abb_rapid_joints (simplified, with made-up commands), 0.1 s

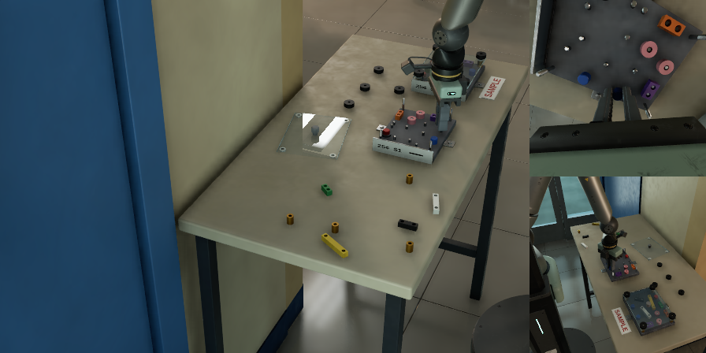R joints 83 27 -12 135 17 19 -49, 20 -349 837, 0 1 -100, -87 -49 0, 15. Torso joints 520. Camera 1689 48 1849, -73 -38 -57, -44 90 -3
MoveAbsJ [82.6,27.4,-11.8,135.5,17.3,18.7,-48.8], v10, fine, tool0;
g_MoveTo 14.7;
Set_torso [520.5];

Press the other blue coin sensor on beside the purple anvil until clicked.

MoveAbsJ [83.5,28.6,-10.9,135.5,17.9,17.4,-49.3], v50, fine, tool0;
g_MoveTo 0.0;
